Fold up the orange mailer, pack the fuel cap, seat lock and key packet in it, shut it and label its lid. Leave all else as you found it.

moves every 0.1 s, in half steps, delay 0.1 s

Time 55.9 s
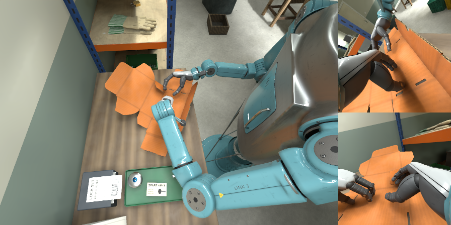C560 R504661375448553433418491557041t515519625i521575625m504575625e623643398 L499666346486599504482502402050t515485624i521420626m504421626e526623256

R542502573502490490500
R537508586505488487500e524454593 Lt501499500
R536510593509488486500 Lt501500501
R548512571507490487500
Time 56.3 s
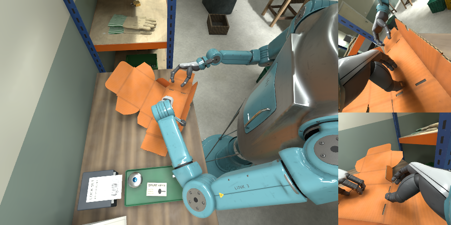C560 R514660388456556430414496551041t515519625i521575625m504575625e629635416 L499666346486599504482502402048t515483624i521421625m504421626e526623256

R567512527 Lt500501501
R580516488500498497500
R576516469 Lt500502501
R548514460
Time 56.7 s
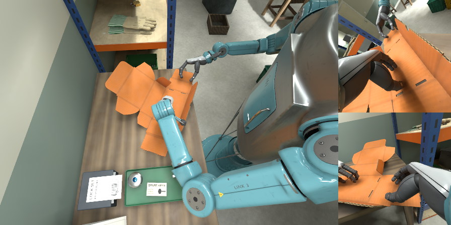C560 R529663398464561430411500546041t515519625i521575625m504575625e640627425 L499666346486599504482501402048t515483624i521421625m504421626e526623256

R508512448 Li501497501
R474504461 Lt501503500
R454492492m501500500 Lt501504500
R443486510 Lt500504500i501497500
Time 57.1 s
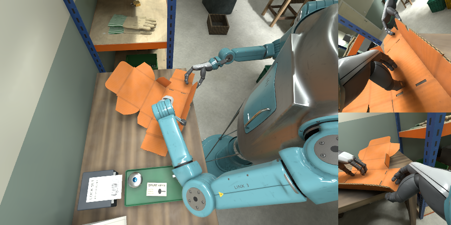C560 R534665390464561430411500546041t515519625i521575625m504575625e644630419 L499666346486599503482501402048t515483625i521421625m504421626e526623256

R438486507 Lt500505500
R439488491 Li501496500
R445490475t501503499
R457490461500498500500 Lt500505500
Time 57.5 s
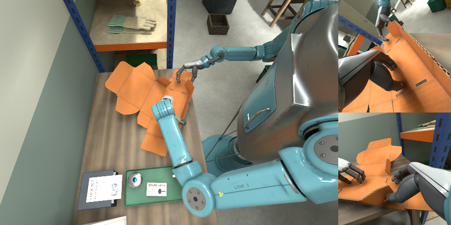C560 R523662390464561429411500545043t514517625i521575625m505575625e632634418 L499666347486599504482501402048t515484624i521421625m504421626e526623256

R472490447500494500500t502504499
R490496440500492500500 Li501495501
R504502438500490500500 Lt500506501
R517510442500490500500
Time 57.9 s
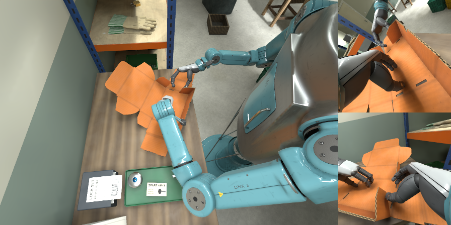C560 R515660379467561428409500542039t515521624i521575625m505575625e625638412 L499666347486599504482501402049t516484624i521422625m504421626e526623256

R527520450500492500500
R525520462500494500500t501498501 Li500495500
R513512482 Lt499506500
R496494504t500497501
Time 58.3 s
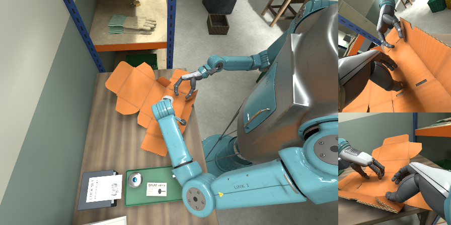C560 R521663369471562427407500536038t516522624i521575625m505575625e628639408 L499666346486599504482501402049t515485625i521421626m504421626e526623256

R482474522500504500500t500496501
R478452535500508500500 Lt500506500
R483438538500512500500t500497500 Li501494501
R490436542503506500500t499499500
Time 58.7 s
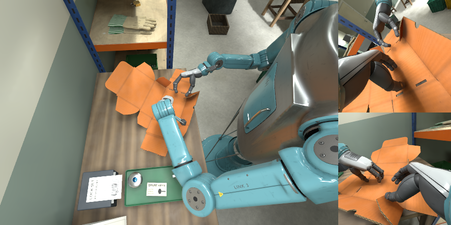C560 R519659371470562427407500538040t516520625i521575625m505575625e627639410 L499666346486599504482501402050t515485624i521421625m504421626e526623256

R497444544506494503500
R503460547508478506500t499501500
R507474545513464507500
R512482547514454509500 Lt500503500
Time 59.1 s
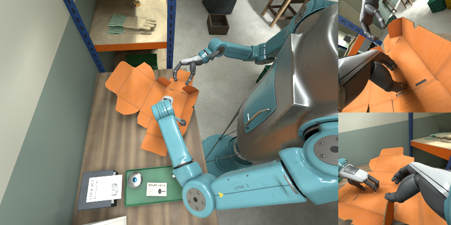C560 R518647379469563429407497537041t515518625i521575625m505575625e624634419 L499666346486599504482502402052t515488624i521421625m504421626e526623256

R512484547515452510500e481444567
R512488547515452513500 Lt500502500i500494500
R514494544517456517500
R519502540518460525500 Lt501501500
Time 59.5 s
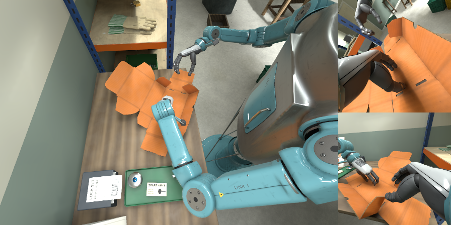C560 R521643390490570430401487501041t515519625i521575625m505575625e621623434 L499666346486599504482502402052t515488624i521421625m504421626e526623256

R522512535518466530500
R522520532519470537500
R523526530519472540500 Lt501501501
R526528530519474543500 Lt501500501
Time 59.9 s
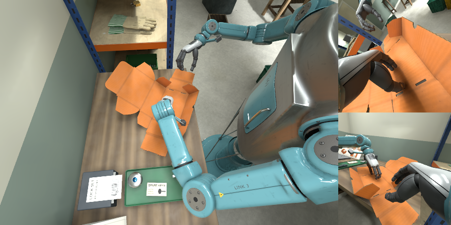C560 R525644398492576436407471477041t515519625i521575625m505575625e622622435 L499666346486599504482501402052t515487624i521420625m504421626e526623256

R526530530519474543500
R526530530519474543500
R525530532519474543500 Lt501500500i501495501
R525530532519474543500
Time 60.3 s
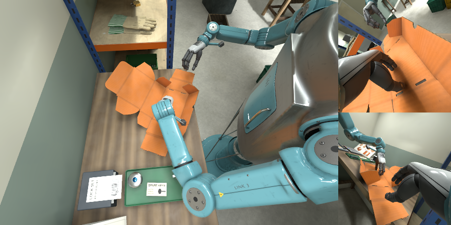C560 R531651405477580444430447453041t515519625i521575625m505575625e626625431 L499666346486599503482501402052t515487625i521420625m504421626e526623256

R525530532519474543500 Lt502500500i501496501
R525530532520474542500
R525530532520474542500 Lt501499500
R519524526515480533500
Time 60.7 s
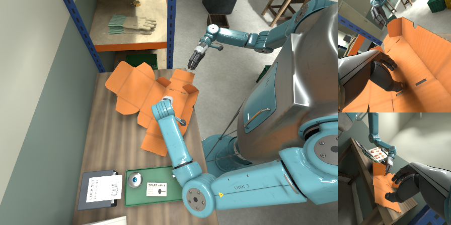C560 R535656411464577448455437437041t515519625i521575625m505575625e625628428 L498666346486599504482501402052t515487625i521420626m504421626e526623256

R510512513507490516500
Lt501498500
hold
hold
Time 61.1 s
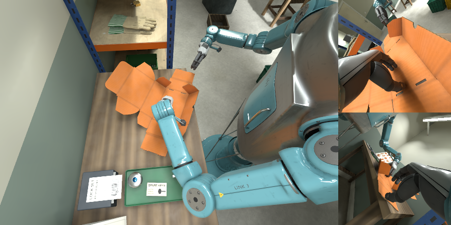C560 R539659415455574449475435428041t515519625i521575625m505575625e624628428 L498666346486599504482501402052t515487625i521420626m504421626e526623256

R497524500t500506499i500496500m500496500
R496546498 Lt501497500
R493552496t500505500i500496500m500496500
R494544494t500503500i500496500m500496500 Li500496501
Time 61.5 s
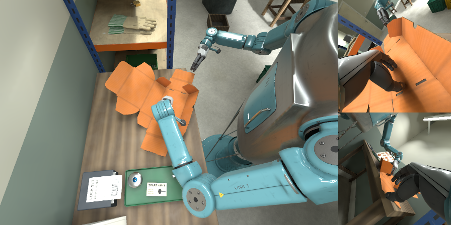C560 R538664415456574449475436428034t515523624i521572625m505572625e622629427 L498666346486599504482502402052t515487625i521420626m504421626e526623256

R493528484t500500501i500498500m499499500 Li500497500
R491512479t501508498i500495499m500497499
R489504474t500501500i500499500m500499500
R489498474t500507499i500496500m500498500 Lt502497500
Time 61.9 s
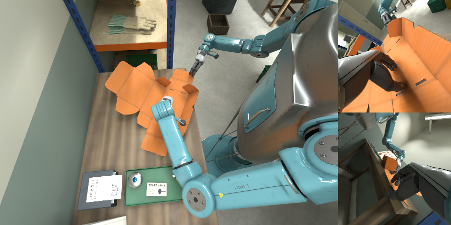C560 R537670412456574449475436428028t515526624i521568625m504569625e620631424 L498666346486599504482501402051t515486624i521420625m504421626e526623256

R492486483t501513496i500491498m500496499
R494472494t500499500i501500500m500501500 Lt502496500
R496466501t500495501i500502501m500500501
R490470501t499490502i500505501
